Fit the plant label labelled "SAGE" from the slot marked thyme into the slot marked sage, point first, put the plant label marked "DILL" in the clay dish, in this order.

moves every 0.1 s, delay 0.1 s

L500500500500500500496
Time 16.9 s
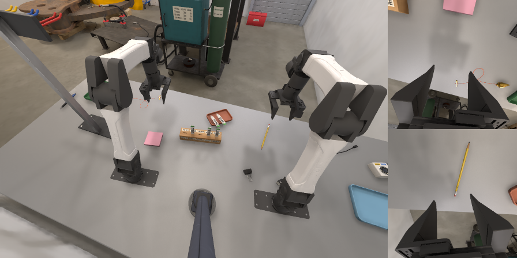C555 R596631353499600498402499520075 L451632381500600499402501519075

L504496497502500500500
L510491492505500500495
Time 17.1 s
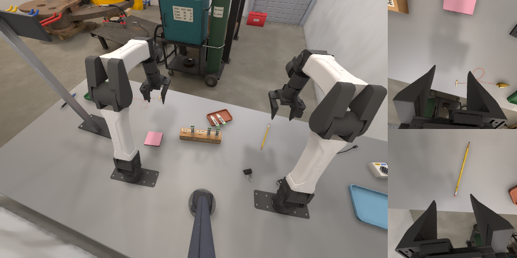C555 R596631353499600498402499520075 L451632381500600499402501519071

L520483485508499499500
L531475477511499499496
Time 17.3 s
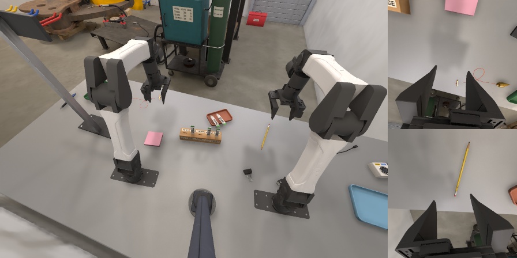C555 R596631353499600498402499520075 L453631379500600501402500519066

L539472472513499498500
L542475469513499498495
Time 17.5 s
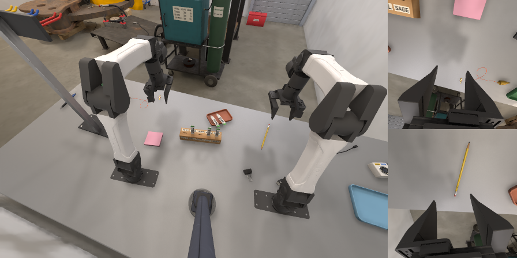C555 R596631353499600498402499520075 L459627376501600507402500518062

L542481469515499498500
L543486469517498497496
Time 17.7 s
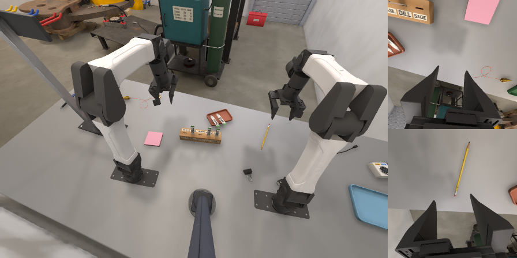C555 R596631353499600498402499520075 L466623371503599515402500518057

L544490469519498497500
L545494468520498497495
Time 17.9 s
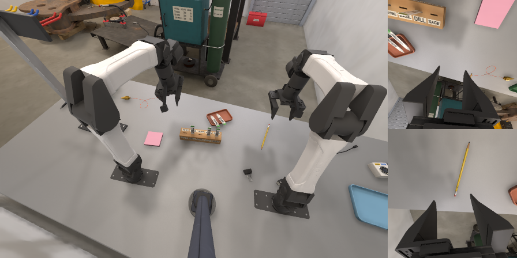C555 R596631353499600498402499520075 L474621365505597525402500518053

L546497468520498497500
L546499467519498497496
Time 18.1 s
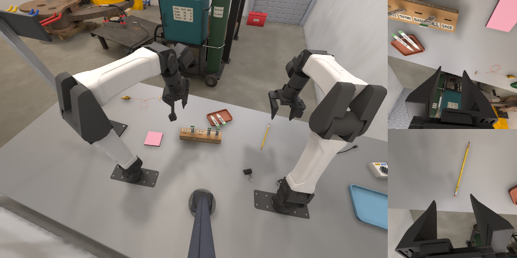C555 R596631353499600498402499520075 L482620360506593536401500517048

L545502468519498497500
L545506469519498498495
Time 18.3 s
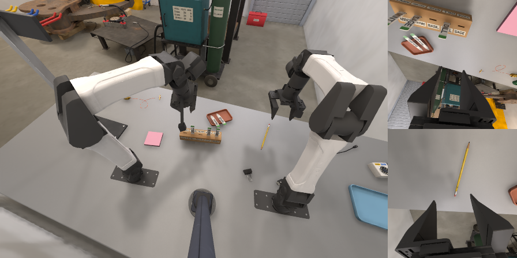C555 R596631353499600498402499520075 L490620355508589546401500516044

L546508469518498498500
L549506469516498497496
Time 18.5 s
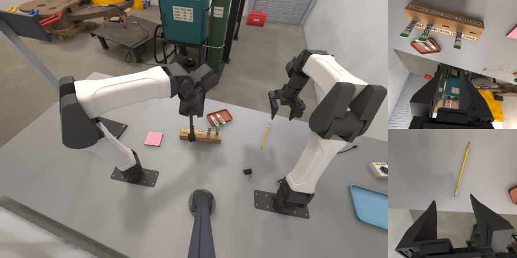C555 R596631353499600498402499520075 L498621349508583555401500515039

L546508471513499497500
L539510475510499497495
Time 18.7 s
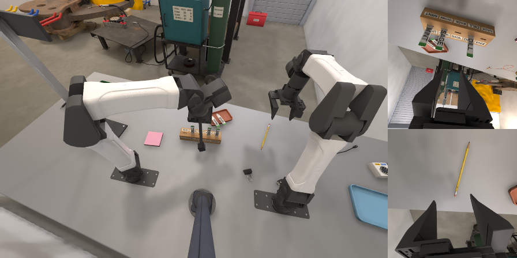C555 R596631353499600498402499520075 L505622344509577563401500514035

L531507481509499497500
L523505487507499497500
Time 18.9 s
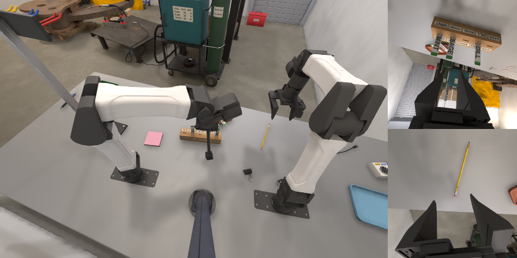C555 R596631353499600498402499520075 L511624340510574567401500514030

L515502492
L510500496
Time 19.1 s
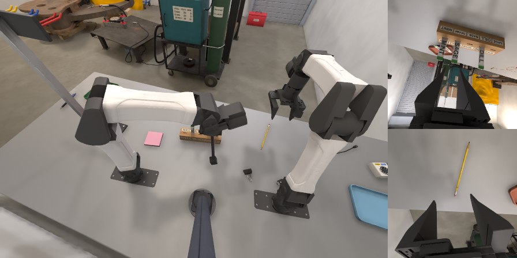C555 R596631353499600498402499520075 L514625338510571569401500514030

hold
hold
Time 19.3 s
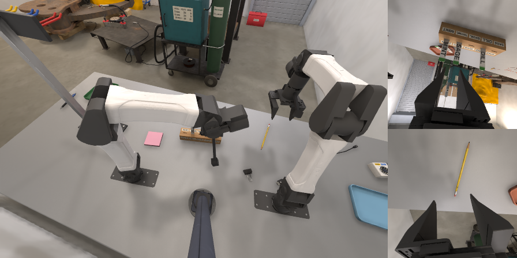C555 R596631353499600498402499520075 L515625337510571570401501514030

L503500502501500500500
L500505505501500501500
L496512509501500502500
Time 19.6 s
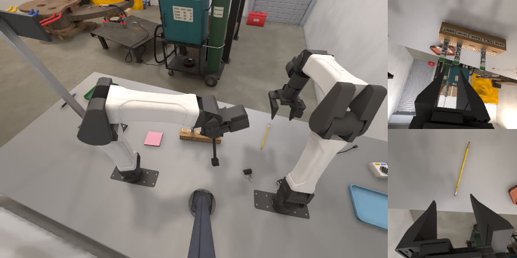C555 R596631353499600498402499520075 L515625337510571570401501514030

L493525516501501504500
L491534522501501506500
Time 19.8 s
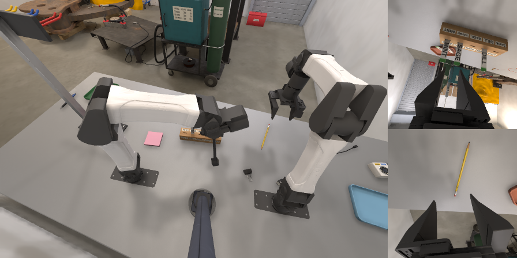C555 R596631353499600499402499520075 L515627338510571570401500514030

L493529522
L498520517
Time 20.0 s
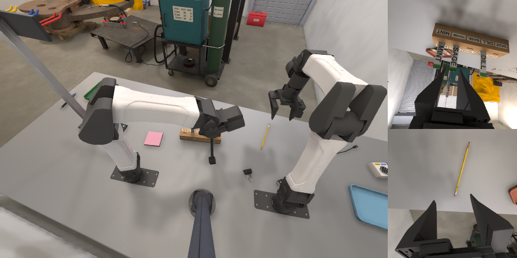C555 R596631353499600498402499520075 L513632342508570571401497515030

L500513511
L500510507
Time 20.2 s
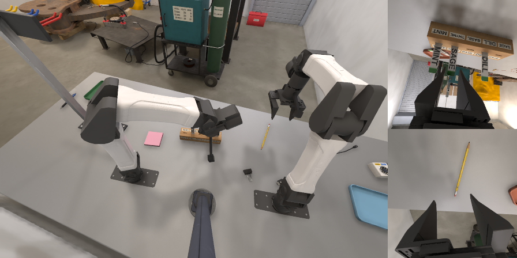C555 R596631353499600498402499520075 L513634345508570571401497515030

hold
hold
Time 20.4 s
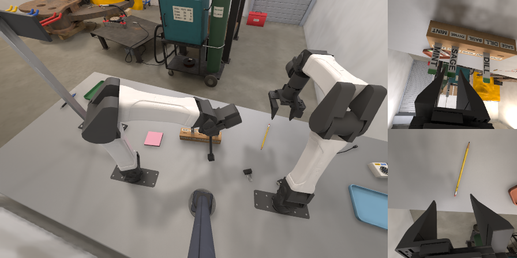C555 R596631353499600498402499520075 L513635346508570571401496515030

hold
L499506500499500501482
hold
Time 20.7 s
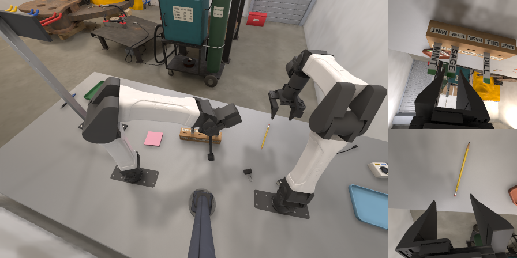C555 R596631353499600498402499520075 L513635346508570571401496515030

hold
hold
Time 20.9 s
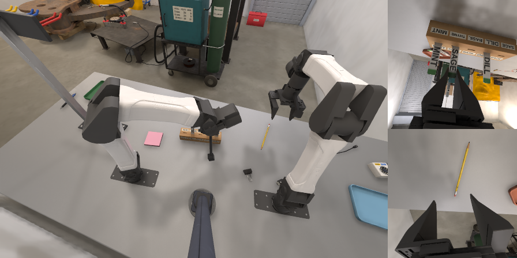C555 R596631353499600499402499520075 L514635346508570571401497515016

L498505500
L499495500499500501496
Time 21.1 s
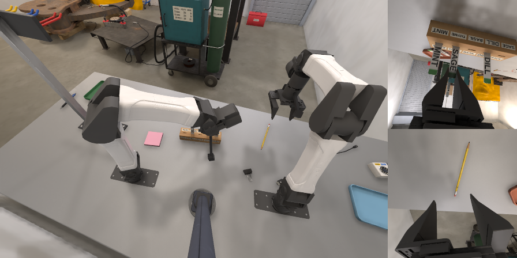C555 R596631353499600498402499520075 L514635346508570571401497515015

L499484501499500500500
L499475501498500499500
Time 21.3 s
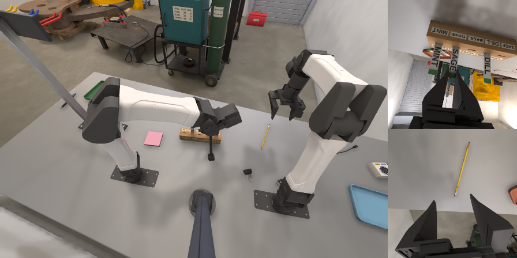C555 R596631353499600498402499520075 L514635346508570571401497515015

L500470501498500499500
L500467494498501498500
